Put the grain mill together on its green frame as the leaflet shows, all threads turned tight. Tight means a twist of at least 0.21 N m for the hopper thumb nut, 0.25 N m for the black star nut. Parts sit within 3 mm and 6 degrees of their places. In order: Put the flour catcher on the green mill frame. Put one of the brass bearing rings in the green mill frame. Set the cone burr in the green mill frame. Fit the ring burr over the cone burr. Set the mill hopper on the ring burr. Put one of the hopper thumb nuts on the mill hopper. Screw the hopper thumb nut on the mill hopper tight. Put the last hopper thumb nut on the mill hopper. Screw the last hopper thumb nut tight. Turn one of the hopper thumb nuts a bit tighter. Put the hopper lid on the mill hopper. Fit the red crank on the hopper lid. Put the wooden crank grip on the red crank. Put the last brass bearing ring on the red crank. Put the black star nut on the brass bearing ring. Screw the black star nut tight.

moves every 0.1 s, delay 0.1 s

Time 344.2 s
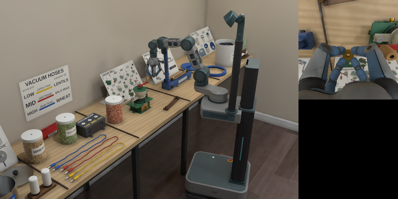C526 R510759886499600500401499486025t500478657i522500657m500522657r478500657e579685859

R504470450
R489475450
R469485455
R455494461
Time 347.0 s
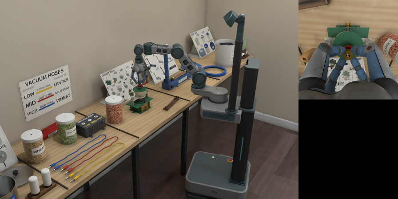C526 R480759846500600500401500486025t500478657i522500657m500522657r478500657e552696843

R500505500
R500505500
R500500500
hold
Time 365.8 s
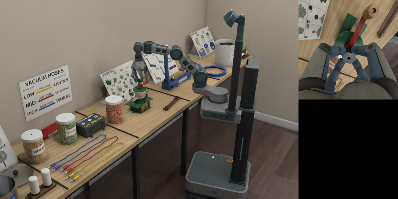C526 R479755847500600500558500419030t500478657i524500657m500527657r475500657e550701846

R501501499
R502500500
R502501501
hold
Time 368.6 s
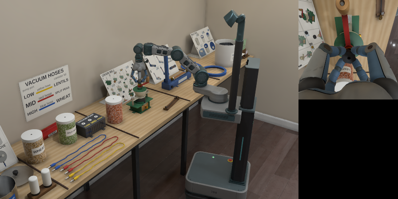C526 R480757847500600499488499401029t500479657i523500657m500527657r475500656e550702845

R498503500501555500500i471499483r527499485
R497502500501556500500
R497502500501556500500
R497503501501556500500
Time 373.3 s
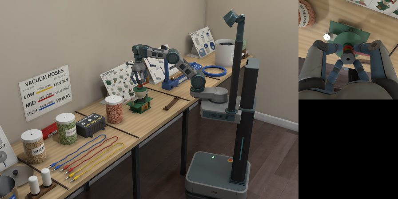C526 R479758847500600500580500560047t500467657i533500657m500533657r467500657e543701829

R500500500500442500500
R500500500499442500500
R500500500499443500500
R500500500500443500500
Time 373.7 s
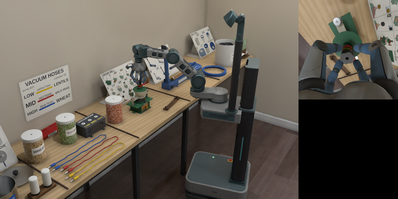C526 R479758847500600500509500600047t500467657i533500657m500533657r467500657e542702829

R500500500500443500500
R501500501500443500500
R501501501500443500500
R500500500500442500500
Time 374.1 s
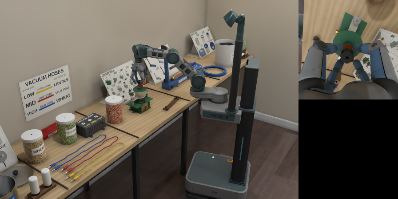C526 R479758847500600500433500574047t500467657i533500657m500533657r467500657e542702829

R500500499500442500500
R501500500500443500500
R501501500500443500500
R500501500500443500500
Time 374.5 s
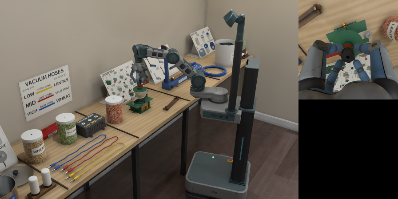C526 R479758847500600500400500500047t500467657i533500657m500533657r467500657e543702830

R500500500500443500500
R500500501500443500500
R501500500500443500500
R501500500500443500500
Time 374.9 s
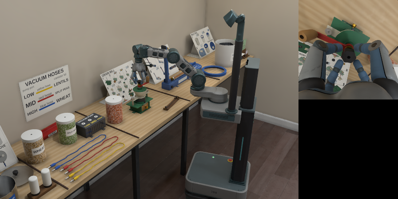C526 R479758847500600500433500426047t500467657i533500657m500533657r467500657e544702834

R500499500500443500500
R500499501500443500500
R500499500500443500500
R500499500499456500500
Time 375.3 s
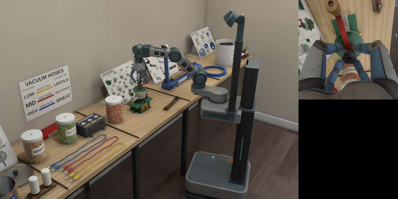C526 R479758847500600500511500401047t500467657i533500657m500533657r467500657e548701840

R500499500499478500500
hold
hold
hold
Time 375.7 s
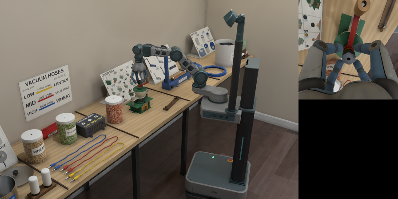C526 R479758847500600500540500409047t500467657i533500657m500533657r467500657e549702842

hold
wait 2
R500500501
hold
hold
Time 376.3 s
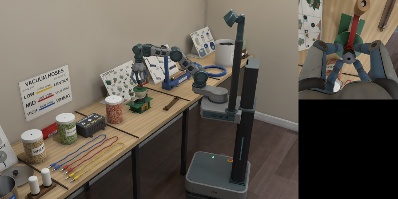C526 R479758847500600500540500408047t500467657i533500657m500533657r467500657e549702842

hold
Rt500505500i495500500m500496500r503500500
hold
Ri495500500r503500500
Rt500505500i495500500m500496500r503500500
Ri495500500m500496500r503500500
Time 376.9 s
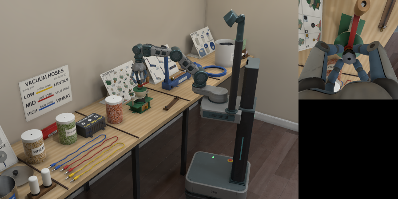C526 R479758847500600500540500408039t500472657i528500657m500530657r470500657e549702842

Rt500505500i495500500m500501500r503500501
Rt500505500i500500499r503500501
Rt500505500i501500500r504500501
Rt500503498i492500497m500493498r506500497
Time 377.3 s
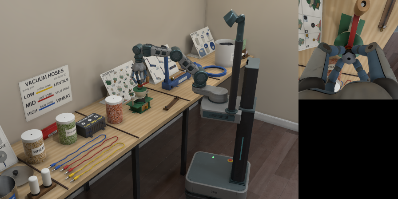C526 R479758847500600500540500408034t500477658i526500658m500530657r473500658e549702842

Rt500508495i483500493m500483494r515500493
Rt500512493i477500489m500476490r521500489
Ri479500490m500478491
R500500500500511500500m500479491
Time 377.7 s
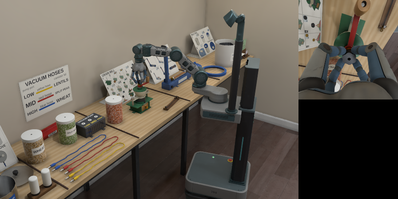C526 R479758847500600500540500408030t500479656i524500657m500528657r475500657e549702842

R500499500500532500500
R500499500501547500500e493499486
R499500500501553501500t500512494i478500489m500478490r521500489
R499500500501554501500t500514493i475500487m500475488r524500487
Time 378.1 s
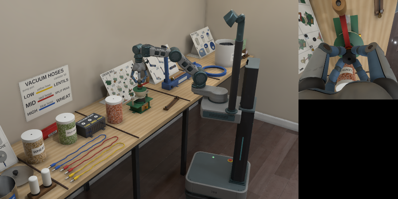C526 R480758847500600499482499402030t500479656i524500657m500528657r475500657e546702838

R499499500501553500500t500516492i472500485m500472486r526500486
R498499500501553500500t500517491i471500484m499471485r527500484
R498499500501553500500
R497499501501553500500m499472485
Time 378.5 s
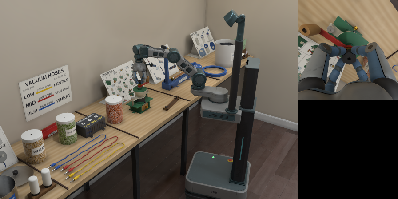C526 R480758847501600499419500442029t500479656i524500657m500527657r476500656e544702833

R497499501501554501500
R497499501501554501500
R496499502501553501500
R496499502501553500500
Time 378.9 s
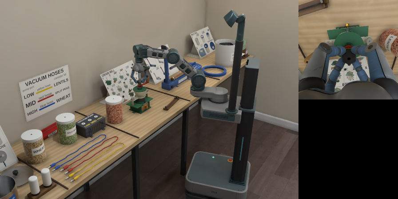C526 R480758846500600499401501515029t500478656i524500657m500527657r476500656e542702830

R496499503501553500500
R497499503501553501500
R497499504501554501500
R497499505501554500500
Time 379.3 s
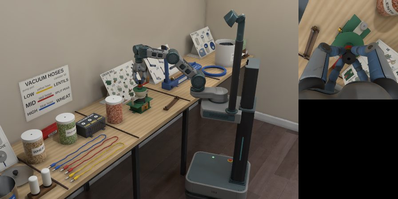C526 R480758846500600499440501580029t500478656i524500657m500527657r475500657e542702828

R497499505501554500500
R498499505501554501500
R498499506501554501500
R499499506501554500500
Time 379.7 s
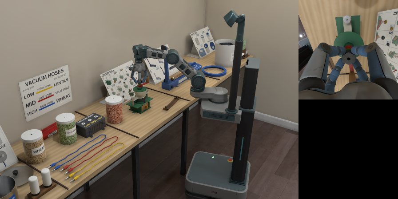C526 R480758846500600500513500599029t500478656i523500657m500527657r475500657e542702828

R499499506501553500500
R500499506500553500500
R500499505500554501500
R501499505500554500500
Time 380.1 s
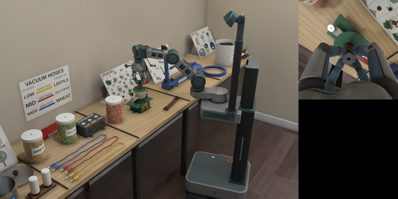C526 R479758846500600500579500562029t500478656i523500657m500527657r475500657e542702828

R501498505501554500500
R501498504500554500500
R501498503500554500500
R501498503500542500500
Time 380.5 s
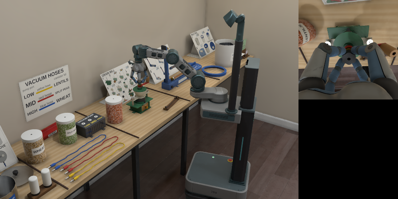C526 R479758847500600500599500489029t500478656i523500657m500527657r475500657e542702828

R501498503500521500500
hold
hold
Rm499471485
R501500500
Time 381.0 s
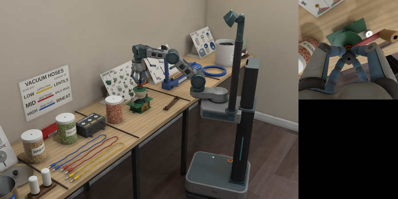C526 R479758847501600500596499471029t500479656i523500657m500527657r475500657e542702829

hold
hold
hold
hold
hold
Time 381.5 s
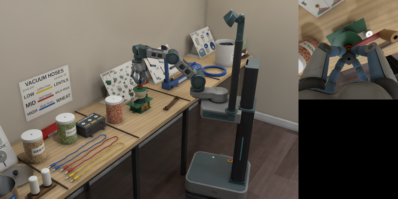C526 R479758847500600500596500471030t500478656i524500657m500527657r475500657e542702828

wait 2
Rt500516492i472501485m499472486r526501486
Rt500508496i486500494m499486494r513500494
Rt500499500i501500500m500501500r499500500
Rt500498500i502500500m500502500r498500500
Rt500496500i504500500m500504500r496500500
R500500500t500492500i507500500m500507500r493500500
Rt500490500i508500500m500506500r493500500
Rt500494501i505500500m500502500r497500500
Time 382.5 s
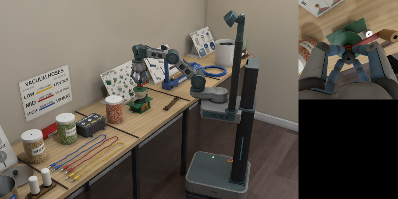C526 R479758847500600500596500471042t500471656i529500657m500533657r469500657e542702828

hold
R500500500500486500500
R501499501500464500500
R501499502500448500500
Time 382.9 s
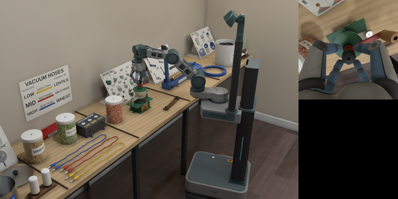C526 R479758847500600500599500485047t500467657i533500657m500534657r467500657e542702828

R500500501500443501500
R500500500500442501500
R500500499500442500500
R501500501500443500500
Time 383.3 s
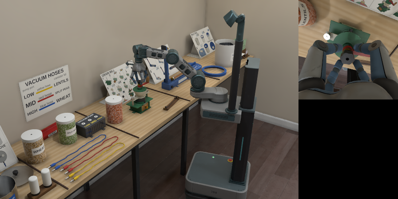C526 R479758847500600500578500562047t500467657i533500657m500533657r467500657e542702828

R501500502500443500500
R500500500500443500500
R500500500500443500500
R500500500500443500500
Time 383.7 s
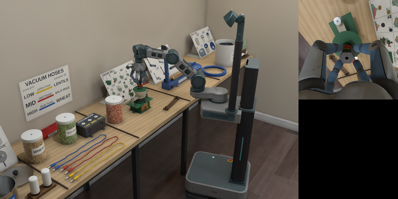C526 R479758847500600500507500600047t500467657i533500657m500533657r467500657e542702828

R500500500500443500500
R500500500500443500500
R500500500500443500500
R500501500500442500500
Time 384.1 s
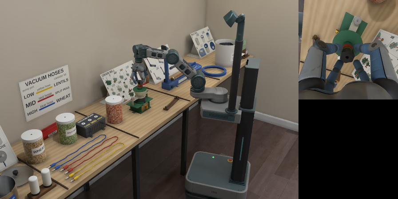C526 R479758847500600500431500572047t500467657i533500657m500533657r467500657e542702828

R501501500500442500500
R501500500500443500500e501499494
R500500500500443500500
R500500499501443500500
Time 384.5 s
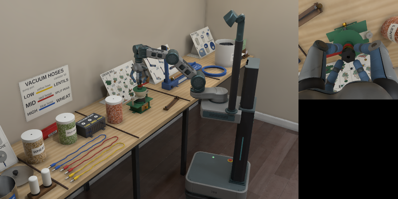C526 R479758847500600499400500497047t500467657i533500657m500533657r467500657e542702826

R500500500501443500500
R501500501500443500500
R501500500500443500500
R500500500500443500500
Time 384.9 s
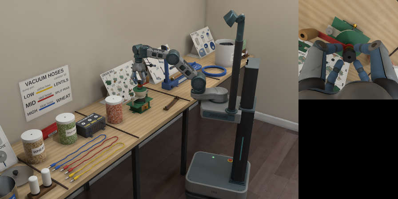C526 R479758847500600500436500424047t500467657i533500657m500533657r467500657e543702824

R500500500500443500500
R500500501500443500500
R500500500500443501500
R500499499500458501500
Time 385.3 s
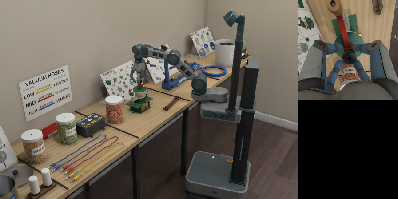C526 R479758847500600500514500401047t500467657i533500657m500533657r467500657e545702823

R500499499500480500500
R500500501
hold
hold
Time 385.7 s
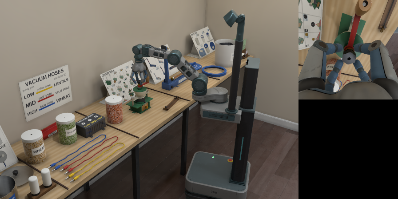C526 R479758847500600500541500409047t500467657i533500657m500533657r467500657e546702823

hold
Rt500501500i499500500
Rt500505500i495500500m500496500r503500500
hold
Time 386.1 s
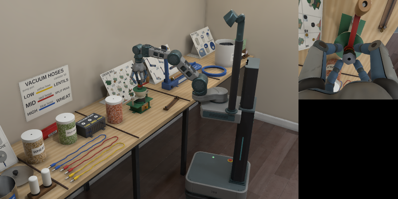C526 R479758847500600500541500409045t500469657i532500657m500533657r468500657e546702823

Rt500505500i495500500r503500500
Rt500505500i495500500m500496500r503500500
Rt500505500i495500500r503500500
Rt500505500i495500500m500501500r503500501
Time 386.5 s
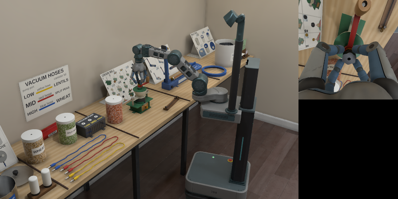C526 R479758847500600500541500409035t500475657i526500658m500529657r471500657e546702823

Rt500505500i501500500r503500501
Rt500500499i501500500r504500501
Rt500505497i491500496m500491497r507500497
Rt500510495i481500492m500482493r516500492
Rt500512495i480500491m500480492r517500491
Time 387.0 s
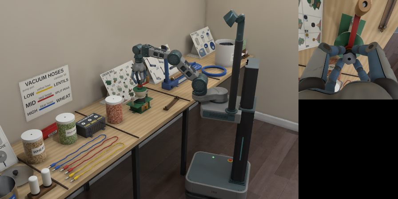C526 R479758847500600500541500409033t500478657i525500657m500529657r474500658e546702823

Rt500513494i478500490m500479491r520500490
R500499500500514500500i479500490
R500499500500536500500
R500499500500551500500
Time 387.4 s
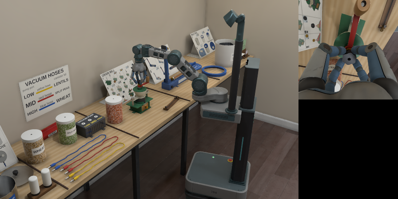C526 R479758847501600500527500404031t500479656i524500657m500528657r475500657e545702823

R499499500501556500500t500514493i476500488m500477489r522500488
R499499499501557500500t500516492i473500486m500474487r525500486
R498499500501557501500t500518491i470500484m500471486r527500485
R498499500500556501500
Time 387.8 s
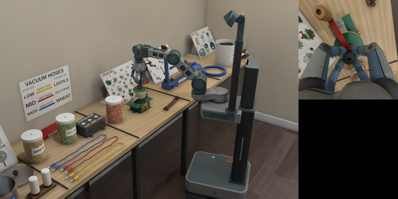C526 R480758847501600500449500414030t500479656i524500657m500528657r475500657e544702823

R497499500500556501500i470500483m500472486
R497499501501556500500
R497499501501556500500
R496499502501557501500
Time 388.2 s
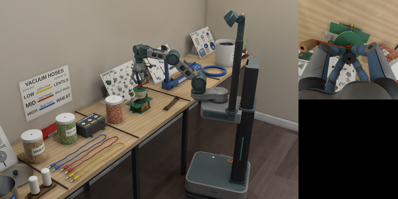C526 R480758847501600500403501477030t500478657i524500657m500527657r475500657e542702825

R496499502501557501500
R496499502501556501500
R496499503501556501500
R497499504501557500500t500518491i471499484r527499485
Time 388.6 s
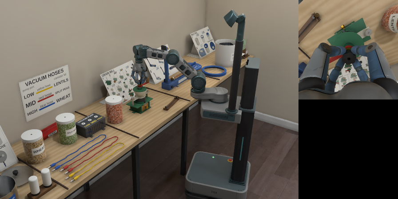C526 R480758846500600500417501556030t500478657i524500657m500527657r475500657e542702826

R497499505500557500500i471499483r527499484
R497499505500557501500i471499484r527499484
R498499505501557501500i471498484r527499484
R498499506501557500500i471498484r528498484
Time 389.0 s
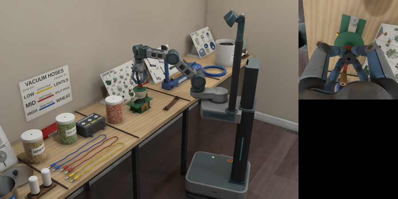C526 R480758846500600499484501599030t500478657i524500657m500527657r475500657e542702827

R499499506501557500500i471498484r528498484
R499499506501557500500i471498484m499473486r528498484
R500498506501557501500i471498484m499473486r528498484
R500498506500557501500i471498484m499473486r528498484
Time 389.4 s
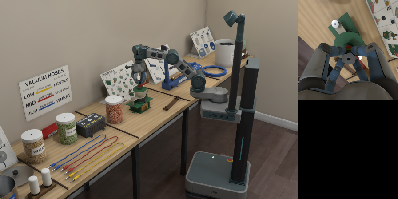C526 R479759846501600500561500579030t500478657i524500657m500527657r475500657e542702827

R501498505500557500500i471498484m499473486r528498484
R501498505500557500500i471498484m499473486r528498484
R501498504501557500500i471498484m499473486r528498484
R501498503501557500500i471498484m499473486r528498484
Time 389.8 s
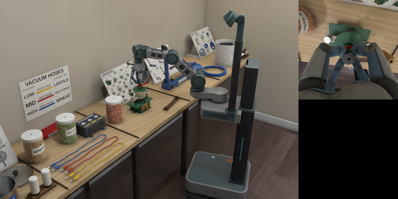C526 R479759846500600500600500509030t500478657i524500657m500527657r475500657e542702828

R502498503500556500500i471497484m499472486r528497484
R502498502500542500500i471497483m499472485r528497484
R501498502500521500500i471497483m499472485r528497484
Ri471497484m499472485r528497484
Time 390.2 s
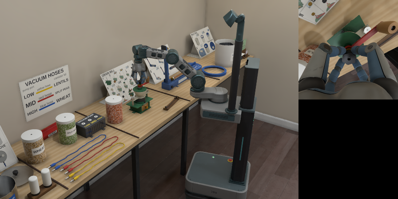C526 R479759847501600500584500445030t500479657i524500657m500527657r475500657e542702828

Ri471497484m499472485r528497484
Ri471497483m499472485r528497484
Rt500512494i479498489m499480490r520498489
Rt500504499i494499498m500494498r506499498
Rt500499500i501500500m500501500r499500500
Rt500497500i503500500m500503500r497500500
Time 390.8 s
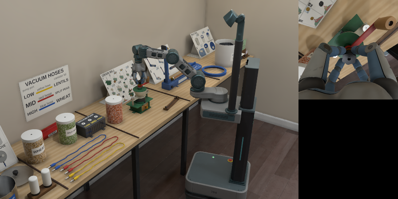C526 R479758847500600500582500443032t500478657i525500658m500529657r473500657e542702828

Rt500493500i506500500m500505500r495500500
Rt500490500i508500500m500507500r493500500
Ri506500500m500505500r493500500
Rt500496500m500499500r498500500
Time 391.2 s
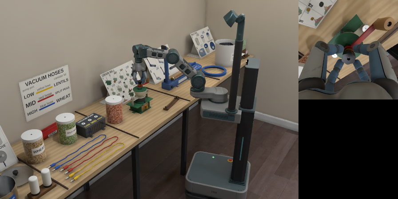C526 R479758847500600500582500443048t500468657i532500658m500535657r467500657e542702829

R500500500500495500500m500498500
R500501500500475500500
R500501500500455500500m500499500
R500501499500445500500
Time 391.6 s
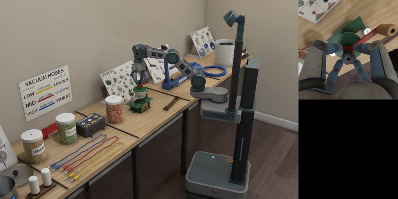C526 R479758847500600500597500474047t500467657i533500658m500533657r467500657e542702828

R501500500500444500500
R501500500500444500500
R500500501499444500500
R500500500499444500500
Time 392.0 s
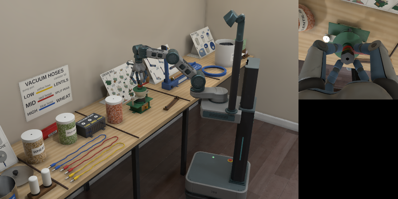C526 R479758847500600500585500553047t500467657i533500658m500533657r467500657e542702828

R500500501500444500500
R500500500500444500500
R500500500500444500500
R500500500500444500500
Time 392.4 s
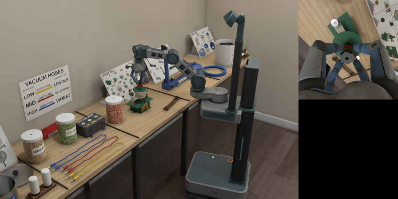C526 R479758847500600500520500598047t500467657i533500658m500533657r467500657e542702828

R500500500500444500500
R501500500500444500500
R501500500500444500500
R500500500500444500500
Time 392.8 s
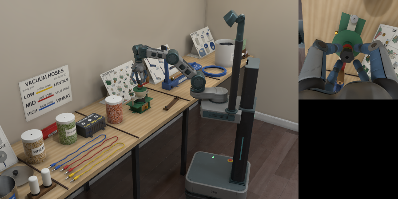C526 R479758847500600500442500581047t500467657i533500658m500533657r467500657e542702827

R500500500500443500500
R501500500500444500500
R500501499500444500500
R500501500500444500500
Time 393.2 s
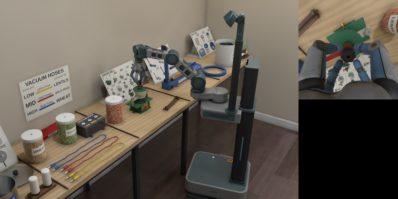C526 R479758847500600500401500513047t500467657i533500658m500533657r467500657e542703825

R500500501500444500500
R501500501500444500500
R501500500501444500500
R500500499501444500500
